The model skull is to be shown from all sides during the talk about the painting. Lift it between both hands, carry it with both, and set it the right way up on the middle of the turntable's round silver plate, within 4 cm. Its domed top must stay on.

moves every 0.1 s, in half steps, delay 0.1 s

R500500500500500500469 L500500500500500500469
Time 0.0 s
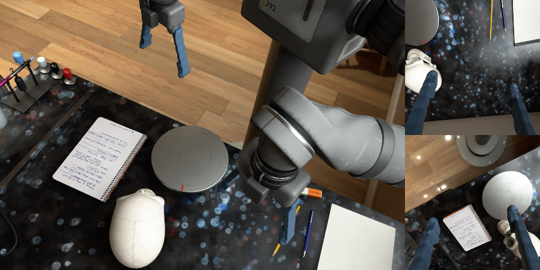C554 R485648415500600500573500432124e443600485 L533644316500600500573500432124e614597314

R492502490498502499500 L496504502496504502500
R482508476494506494460 L491512506490512505460
R463514454490514489460 L482526510479522510460
R447522435486520484460 L474538514470530514460
R431526415483524479460 L468548517462540518460
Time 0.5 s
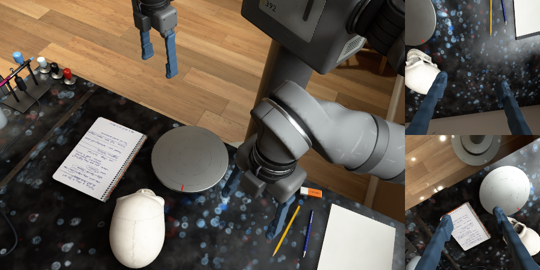C554 R480650409505600496568493427059e442604486 L530647317495599490566496425084e615600314

R423532402479528477460e502562494 L461554520455546521460
R415534395477530476465e503568488 L457558522453550522460
R415538393475532477500 L456560524452552523460
R416538391475532477500 L456560524450552525460
R419540390475532477500 L456558524450552525473
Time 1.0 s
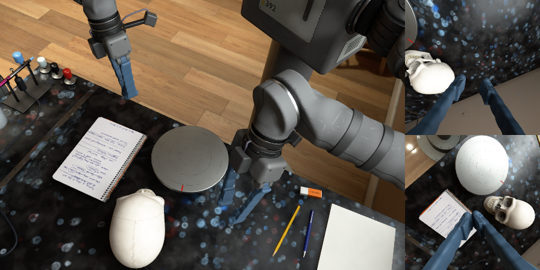C554 R463657387521595478548470418000e443617482 L521660322471589463538476411000e617613314

R421542390476530478500 L456558524450554525500
R425546392476530478500 L456558524450554525500
R431550393476530478500e526562445 L458558525450554525500
R437554395476530478500 L459558523450552525500
R446558396476530478500 L457560522449552527500
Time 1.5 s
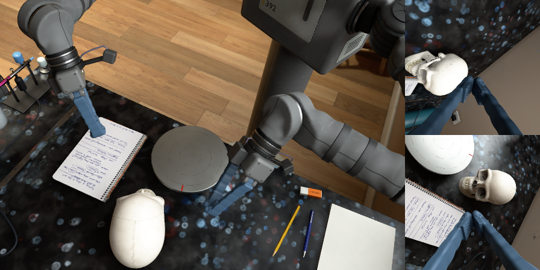C554 R447667364530586458523451416000e448628471 L512672327441565452510448415000e623629317

R455564397478530479500 L458562521449554527500
R469568404480528480500 L462562518452552523500
R482572414480526483500 L469558515454548523500
R495568430482522484500 L475552513460542517500
R505558448484518487500 L483544508470534514500
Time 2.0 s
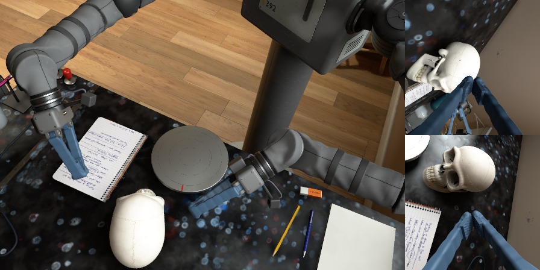C554 R441681345533574441498438422000e456639459 L504685331416537461495422437000e631638321

R508540465489514491500 L489530502480522509500e508506505
L496516500490512505500
R503508492
hold
hold
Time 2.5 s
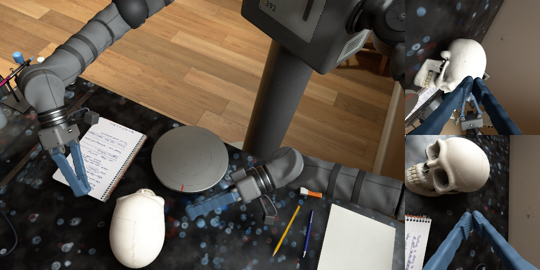C554 R442687341532569436491435425000e459644458 L503688331411530466492417445000e632639322

R501502498 L498502499
R505514492 L493516500
R513532484 L487532501
R520550473 L480550501
R528562468 L473560502
R534562465 L466562502
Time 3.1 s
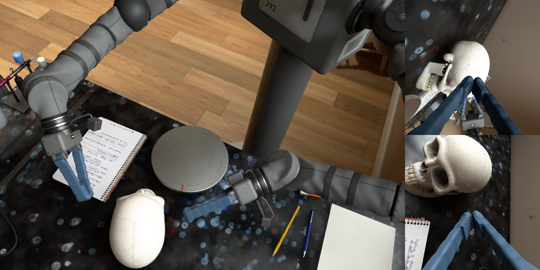C554 R444692338532569436491434425000e462646453 L500694331411530466492417445000e629644323

R539556468 L461556501e454536508
R541540477 L460540500
R542526487 L460526500
R538514493 L464512501
R533504497 L468506501
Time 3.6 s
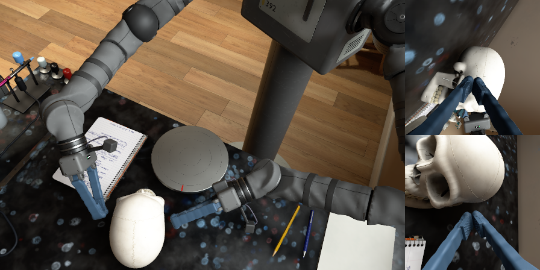C554 R453702333532569436491435425000e466650451 L492704332411530467492417445000e620650324

R526502500e505518510 L474500500
R523500501e506516509 L478500498
R527500498 L477498499
R533500497 L474500500
hold
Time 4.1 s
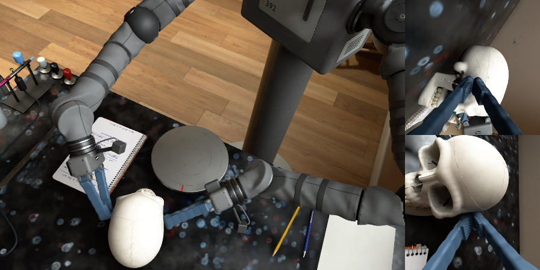C554 R454702333530570435491434425000e466653453 L489704331411530466492417445000e618651324

hold
hold
R534490491 L475488503
R534476491 L475474503
R534456491 L475452503
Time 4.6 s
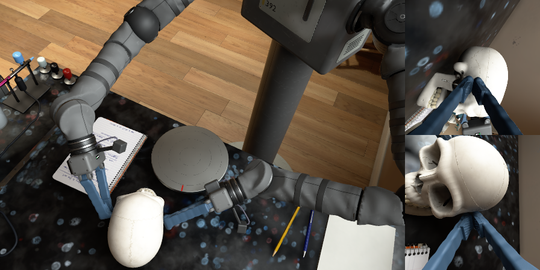C554 R454701333529570435490434425000e466653454 L489704331411531466492417445000e618651324

R535440494 L474428500
R535430494 L476414501e486462481
R535428494 L476414501e486460481
R535436494 L475420503e485466483
R535448494 L476434501e486474489
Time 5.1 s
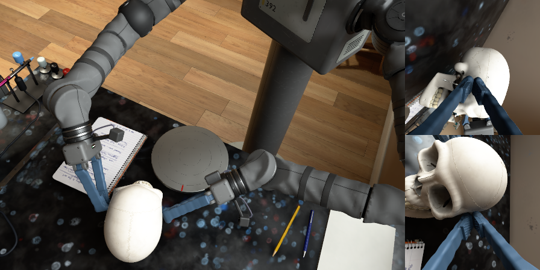C554 R454687334529570435490434425000e462648455 L489691331412532466492417445000e619644321

R536466492 L476452501e484484492
hold
hold
hold
hold
R544492509499496497500 L486478515498504503500
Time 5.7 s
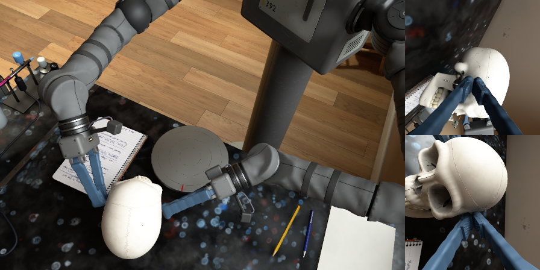C554 R454683333529570435490434425000e461646455 L489687331411532466492417445000e619642320

R554484530499500497500 L496470528498508503500
R569478556499506497500 L511464550499514502500
R579478577500512496500e485546593 L521464566501520503500
R588482595500516496500 L532468580501524503500
R595486607500518496500 L538472589501526503500e534480498
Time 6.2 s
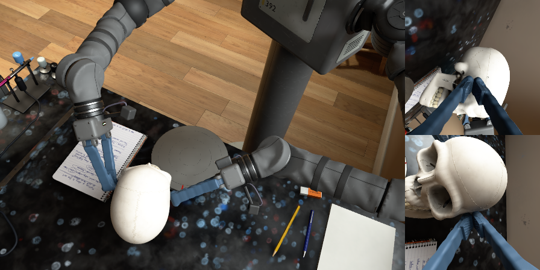C554 R461679346522570432483434427000e457652471 L496683341409531474487417446000e626639320

R596488612499518497500 L540478593499528502500e533482500
R598492613498518496500 L540482597499528502500e531486503
R597498615499518494500 L541488598499528502500e530492505
R596504612500518496500 L541492598501528503500e527496506
R592510605500516496500 L537498593501526503500
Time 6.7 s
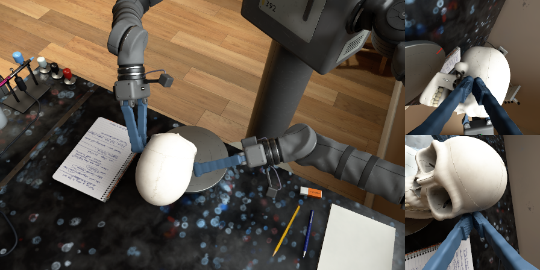C554 R475678371509569428469434432000e457659496 L509681360405531492477417450000e637635321

R584516595500514496500 L531506584501524503500
R573526576500510496500 L521518571501520503500
R561534556500506496500 L512526555501516503500
R547538530 L501530539
R536536514499498497500 L493528526
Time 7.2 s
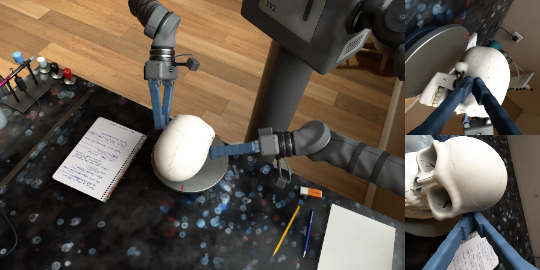C554 R485683387501569428461434436000e461663510 L517686372405531503471417453000e642637324

R529530502 L487520516
R525522497 L484510511499504502500
L482502510
R523508494
R525506495
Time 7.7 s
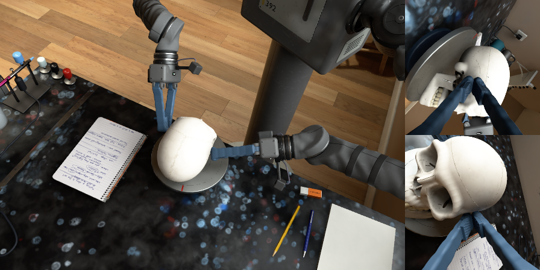C554 R486687388501569428461434436000e463665513 L517690373405530505471416454000e642639325

hold
hold
R516504498e505508496 L493498503
R505502503 L506498499
R486502510 L520496491
R461498516500498500540 L538496482500500500540
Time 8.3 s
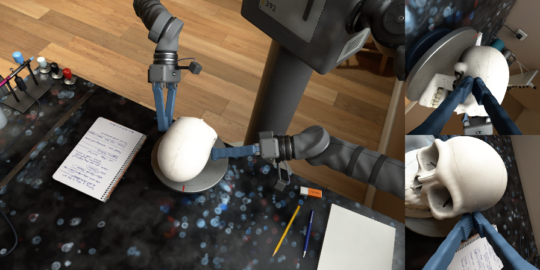C554 R486687389503569428461434436000e463665514 L518690373405530505471416454000e643638325

R435490527502500501540 L559492467501500498540
R421480534502500501540 L575486453501500498540
R415464536500500500540 L575476443500500500540
R421452534500500500540 L569468442500500500540
R437448528500500500540 L553468448500500500540
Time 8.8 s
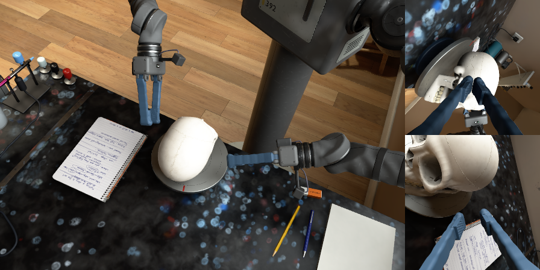C554 R472683395503569428462434435047e459656523 L531686365405530505471417453020e659624329

R454456520500500500540 L538472460500500500540
R474470511500500500540 L521482475500500500540
R488486504500500500529 L508492488500500500540
L500496496500500500536
hold
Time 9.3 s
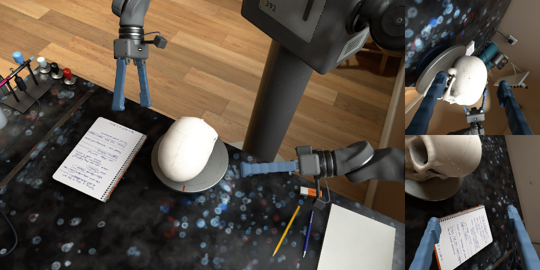C554 R464676398503569428462434435124e457651526 L537682358405531505470417453111e665617331

L500500500
hold
hold
hold
hold
